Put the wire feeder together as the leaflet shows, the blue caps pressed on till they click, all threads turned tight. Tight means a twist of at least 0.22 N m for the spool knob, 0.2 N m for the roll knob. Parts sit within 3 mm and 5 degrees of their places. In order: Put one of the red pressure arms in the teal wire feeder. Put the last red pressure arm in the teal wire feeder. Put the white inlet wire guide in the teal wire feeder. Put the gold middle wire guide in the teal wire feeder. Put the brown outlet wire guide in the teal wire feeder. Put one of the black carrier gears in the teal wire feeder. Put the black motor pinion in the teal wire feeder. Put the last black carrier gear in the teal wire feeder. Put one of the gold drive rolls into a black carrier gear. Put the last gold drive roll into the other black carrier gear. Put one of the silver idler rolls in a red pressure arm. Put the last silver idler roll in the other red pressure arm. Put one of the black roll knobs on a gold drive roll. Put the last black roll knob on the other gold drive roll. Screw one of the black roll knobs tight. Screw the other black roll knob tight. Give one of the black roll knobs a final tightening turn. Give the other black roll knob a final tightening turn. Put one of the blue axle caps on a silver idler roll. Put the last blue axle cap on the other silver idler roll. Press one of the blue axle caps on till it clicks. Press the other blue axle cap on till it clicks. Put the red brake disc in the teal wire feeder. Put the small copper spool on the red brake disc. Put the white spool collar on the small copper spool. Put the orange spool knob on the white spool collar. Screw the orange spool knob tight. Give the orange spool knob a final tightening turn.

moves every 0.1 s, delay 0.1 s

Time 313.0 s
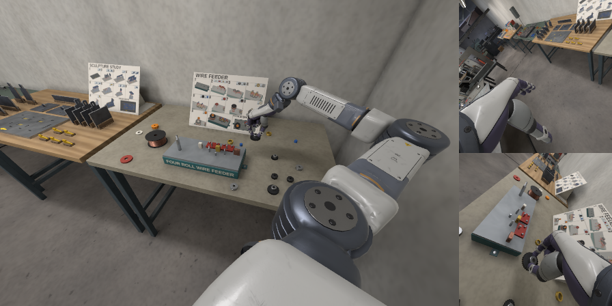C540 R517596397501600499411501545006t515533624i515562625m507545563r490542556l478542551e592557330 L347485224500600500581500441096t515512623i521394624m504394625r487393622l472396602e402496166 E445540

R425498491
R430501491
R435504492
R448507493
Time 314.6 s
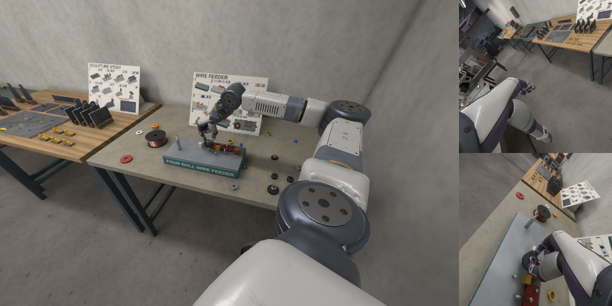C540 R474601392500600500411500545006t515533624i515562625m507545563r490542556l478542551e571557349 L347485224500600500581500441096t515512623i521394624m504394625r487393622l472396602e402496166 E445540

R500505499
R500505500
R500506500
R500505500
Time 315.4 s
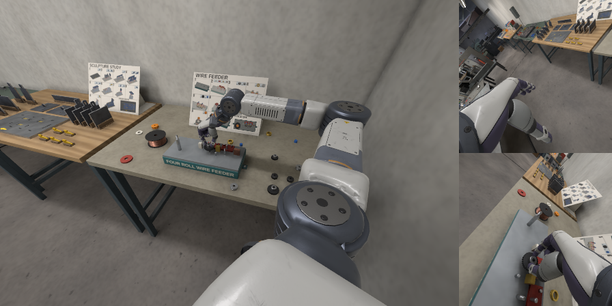C540 R474605392501600502411500545006t515533624i515562625m507545563r490542556l478542551e572557349 L347485224500600500581500441096t515512623i521394624m504394625r487393622l472396602e402496166 E445540

R500506500
R500506500
R500505500
R500505500
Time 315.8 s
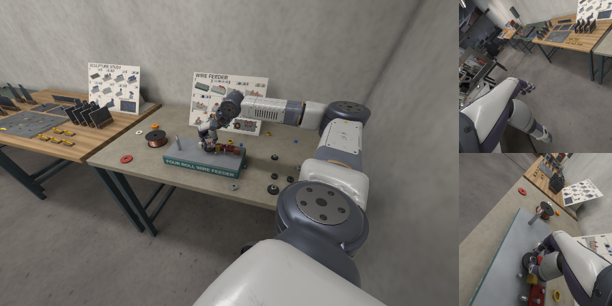C540 R474608392501600502411500545006t515533624i515562625m507545563r490542556l478542551e572557349 L347485224500600500581500441096t515512623i521394624m504394625r487393622l472396602e402496166 E445540

R500505500
R500505500
R500505500
R500504500
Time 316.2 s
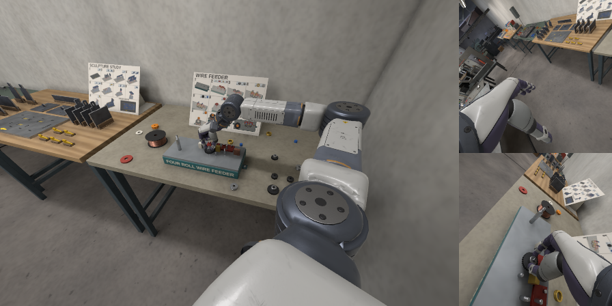C540 R474610392501600502411500545006t515533624i515562625m507545563r490542556l478542551e571557349 L347485224500600500581500441096t515512623i521394624m504394625r487393622l472396602e402496166 E445540

hold
hold
Rt500510497r500501500
hold
R500500500t500507498i501493498
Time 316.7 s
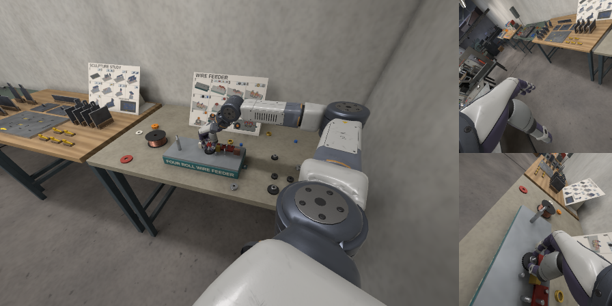C540 R474610392501600502411500545006t515533624i515562625m507545563r490542556l478542551e571557349 L347485224500600500581500441096t515512623i521394624m504394625r487393622l472396602e402496166 E445540

Rt500502499i500497499
Rt501499500i500501500r500499500
Rt501497500i500503500
hold
hold
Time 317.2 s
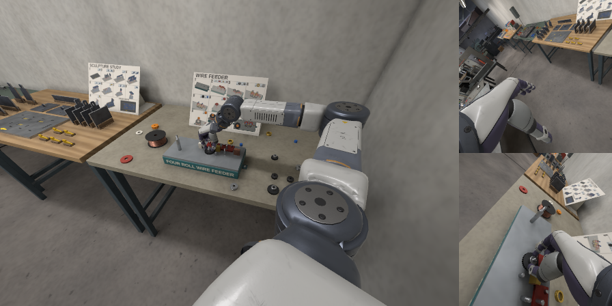C540 R474610392501600502411500545010t515530624i515564625m507545563r490542556l478542551e571557349 L347485224500600500581500441096t515512623i521394624m504394625r487393622l472396602e402496166 E445540

R500498500t500498500m500499504r500499502l500499501
R502489500500499500500i500501500m500499506r500499506l501498505
R507477500500497500500t500498501m500500505l500499504
R521469501500494500500m500500504l500499503
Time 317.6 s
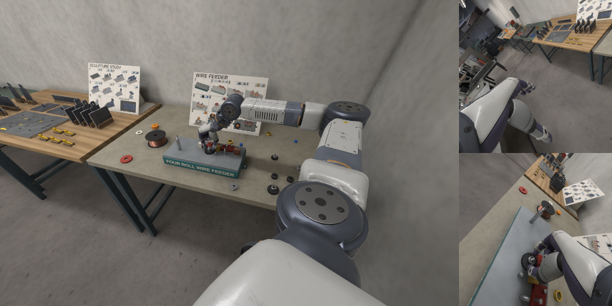C540 R475607392501600502410500543013t515528624i515566625m507544568r490541561l478540555e572557348 L347485224500600500581500441096t515512623i521394624m504394625r487393622l472396602e402496166 E445540

R538468502500492500500m499501503r500500502l500500502
R554476503500489500500i500501500m499500502r500500502e531501475 Le500501500
R563486503499487500500m500500502r500500502l501500502e533504471
R567496504499486500500m500500502r500500502e530505470
